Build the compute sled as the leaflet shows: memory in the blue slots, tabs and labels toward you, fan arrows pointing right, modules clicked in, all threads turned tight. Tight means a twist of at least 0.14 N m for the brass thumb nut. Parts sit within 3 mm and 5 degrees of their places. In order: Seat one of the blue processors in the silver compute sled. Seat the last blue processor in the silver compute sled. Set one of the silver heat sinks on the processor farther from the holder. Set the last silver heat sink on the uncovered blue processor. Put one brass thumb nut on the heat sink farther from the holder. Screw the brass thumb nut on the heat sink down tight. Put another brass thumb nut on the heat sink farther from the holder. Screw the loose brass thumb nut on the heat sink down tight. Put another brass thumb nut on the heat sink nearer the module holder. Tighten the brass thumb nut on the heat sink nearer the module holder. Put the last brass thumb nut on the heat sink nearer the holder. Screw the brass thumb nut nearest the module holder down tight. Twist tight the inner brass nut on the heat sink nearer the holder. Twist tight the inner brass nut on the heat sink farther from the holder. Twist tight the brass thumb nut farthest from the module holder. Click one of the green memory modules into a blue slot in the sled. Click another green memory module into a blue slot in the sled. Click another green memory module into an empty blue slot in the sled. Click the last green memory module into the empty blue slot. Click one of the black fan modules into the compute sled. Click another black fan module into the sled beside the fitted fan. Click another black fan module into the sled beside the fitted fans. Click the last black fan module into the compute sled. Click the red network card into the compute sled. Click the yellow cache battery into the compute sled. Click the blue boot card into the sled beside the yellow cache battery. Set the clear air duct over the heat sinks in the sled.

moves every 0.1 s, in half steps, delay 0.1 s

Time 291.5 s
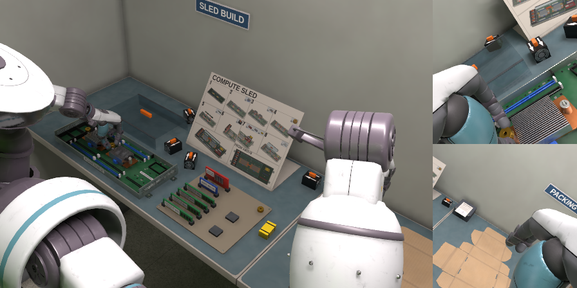C537 R565651402500600499567501574119t521486652i530630654m506630655e527677306 L409768603500600501433501426005t520460653i524425655m509444592e289667554

Lt496487497i505511497
Lt497486498i505512497
Lt498485498i505513497
Lt499485498
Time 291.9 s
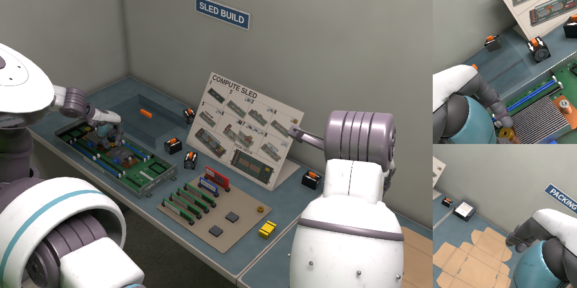C537 R565651402500600499567501574119t521486652i530630654m506630655e527677306 L409768602500600501433501426003t514459653i530427655m509444592e289667554

Lt501485498i501512497
Lt497497500i503500501
Lt495500500i504497501
Lt495502499i504495500
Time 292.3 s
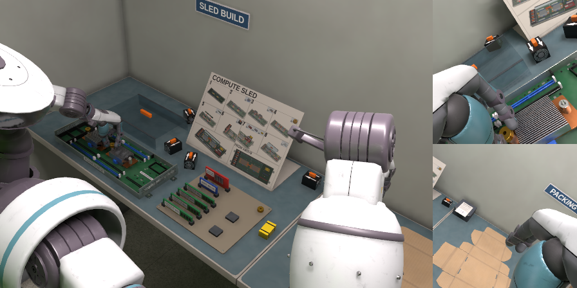C537 R565651402500600499567501574119t521486652i530630654m506630655e527677306 L409768602500600501433501426000t507454653i537432655m509444592e289667554

Lt499504500i501494500
Lt507508500i495491500
Lt513509500i488491500
Lt515507500i486493500
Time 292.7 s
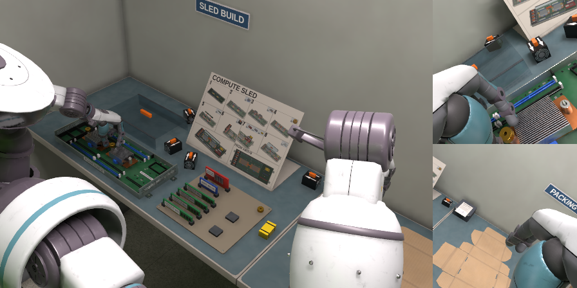C537 R565651402500600499567501574119t521486652i530630654m506630655e527677306 L409768603500600501433501426003t506458653i538425655m509444592e289667554

Lt511502499i491499499
Lt506494499i496506499
Lt503488498i500512498
Lt502487498i501513498
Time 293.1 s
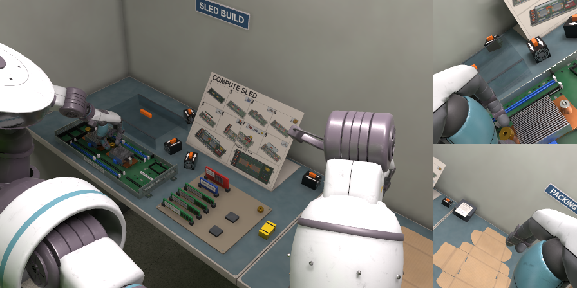C537 R565651402500600499567501574119t521486652i530630654m506630655e527677306 L409768603500600501433501426009t521463653i524421654m509444592e289667554

Lt499489498
Lt498489497i503511497
Lt497489497i504511497
Lt496488497i505512497
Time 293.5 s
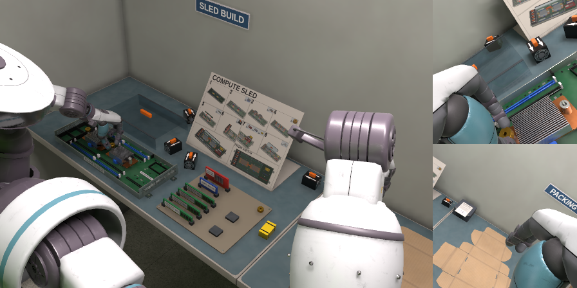C537 R565651402500600499567501574119t521486652i530630654m506630655e527677306 L409768603500600501433501426005t520460653i525424655m509444592e289667554

Lt496487498i504512497
Lt497486498i504513497
Lt499485498i503512497
Lt501485498i502512497
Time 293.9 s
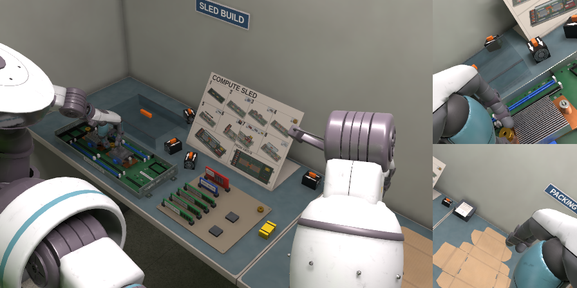C537 R565651402500600499567501574119t521486652i530630654m506630655e527677306 L409768602500600501433501426001t512458653i532428655m509444592e289667554

Li500511497
Lt496499500i504499500
Lt495502499i505496500
Lt497503499i503494500
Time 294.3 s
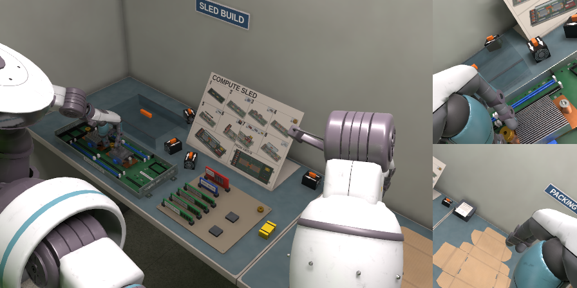C537 R565651402500600499567501574119t521486652i530630654m506630655e527677306 L409768602500600501433501426000t507454653i537432655m509444592e289667554

Lt503507500i497492501
Lt510509500i490491500
Lt515509500i486492500
Lt513504500i489496500
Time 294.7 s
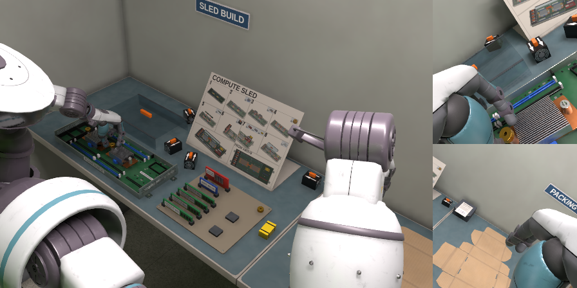C537 R565651402500600499567501574119t521486652i530630654m506630655e527677306 L409768603500600501433501426006t509460653i535423655m509444592e289667554

Lt508497499i494503499
Lt504490498i499510498
Lt502487498i501514498
Lt499489498i501511498
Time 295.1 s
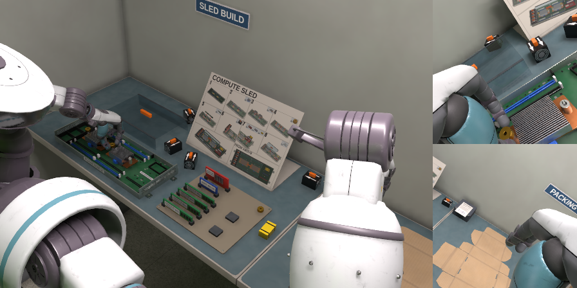C537 R565651402500600499567501574119t521486652i530630654m506630655e527677306 L409768603500600501433501426007t521461652i524423654m509444592e289667554

Lt498489498i502511498
L500502500t497489497i503511497
Lt497488498i505511497
Lt497487498i505512497
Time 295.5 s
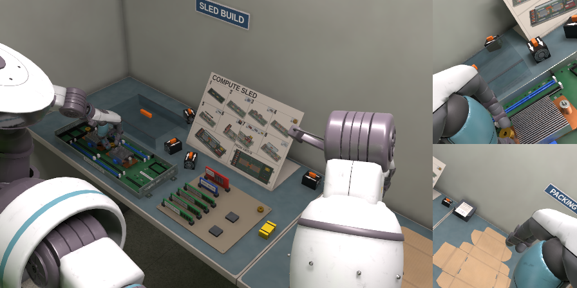C537 R565651402500600499567501574119t521486652i530630654m506630655e527677306 L409768603500600501433501426005t519460653i525425655m509444592e289667554

Lt497486498i505512497
Lt498485498i503512497
Lt500485498i502512497
Lt501486498i500511497
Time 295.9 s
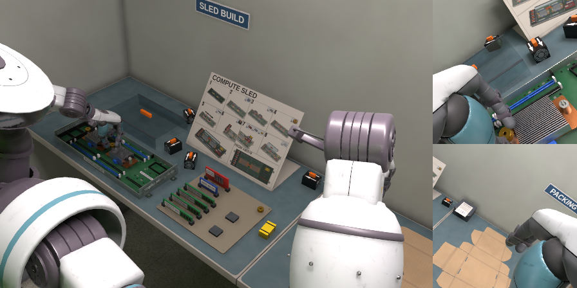C537 R565651402500600499567501574119t521486652i530630654m506630655e527677306 L409768602500600501433501426000t511457653i533429655m509444592e289667554

Lt496498499i503499500
Lt495501499i505496500
Lt496502500
Lt500505500i500494500
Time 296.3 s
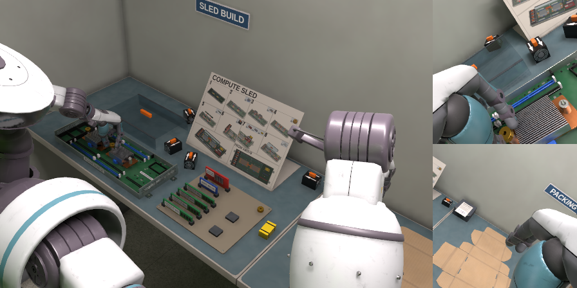C537 R565651402500600499567501574119t521486652i530630654m506630655e527677306 L409768602500600501433500426000t506455653i538430655m509444592e289667554

Lt507508500i493491500
Lt514509500i487490501
Lt515507500i487493501
Lt510500500i492500500
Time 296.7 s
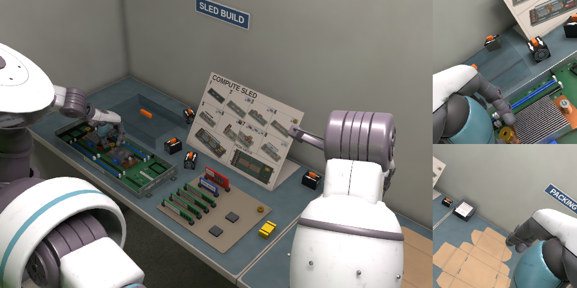C537 R565651402500600499567501574119t521486652i530630654m506630655e527677306 L409768603500600501433501426009t512462653i532421655m509444592e289667554

Lt505493499i497508499
Lt502487498i500513498
Lt499488497i501513497
Li502511497
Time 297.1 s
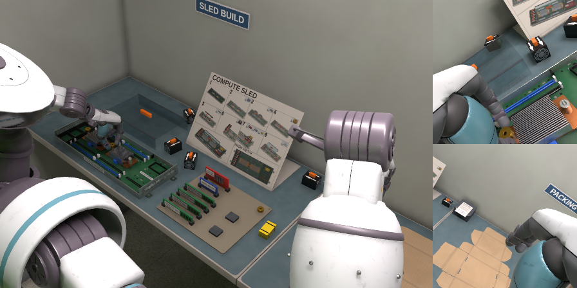C537 R565651402500600499567501574119t521486652i530630654m506630655e527677306 L409768603500600501433501426006t522461653i524423655m509444592e289667554

Lt498489497i503511497
Lt497489498i504511497
Lt497488498i505512497
Lt497487498i505512497
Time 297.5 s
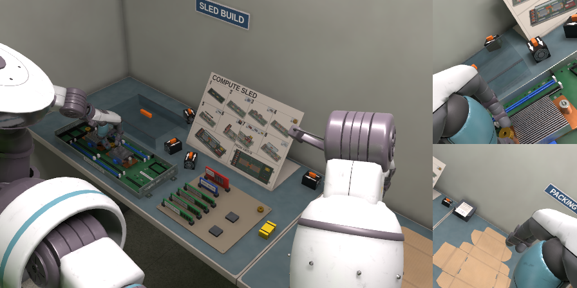C537 R565651402500600499567501574119t521486652i530630654m506630655e527677306 L409768603500600501433501426005t518460653i526425655m509444592e289667554

Lt498486498i504513497
Lt497485498
Li502514496
Lt493497499i504504499
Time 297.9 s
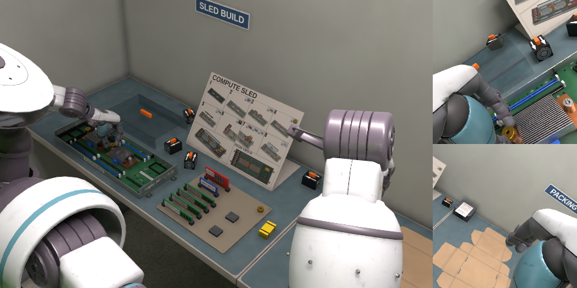C537 R565651402500600499567501574119t521486652i530630654m506630655e527677306 L408768604500600501434501425001t513456654i533426656m509444592e289667554

Lt494502500i505502500
Lt493506500i506499499
Lt498506500i504497499
Lt505508500i498494499
